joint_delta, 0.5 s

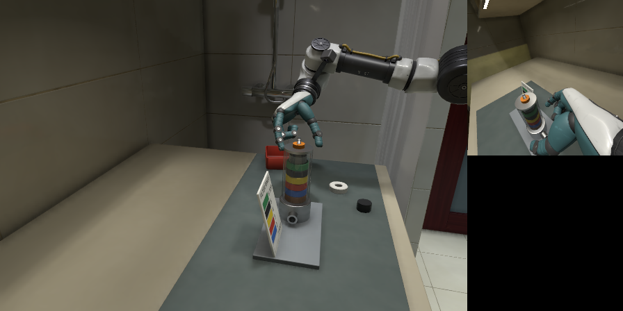R joints 44 35 52 80 -87 -16, 560 -359 160, -17 70 -69, 97 26 2, 50, tips 15 2 124, 15 91 125, 6 43 74, -10 40 66, -21 40 59. Torso joints 448. Base. Camera 718 346 410, -2 -93 -37, -100 2 -1

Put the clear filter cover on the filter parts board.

R577477406507493536501t500500500i500501500m500500500r500500500l500499500 B500500500
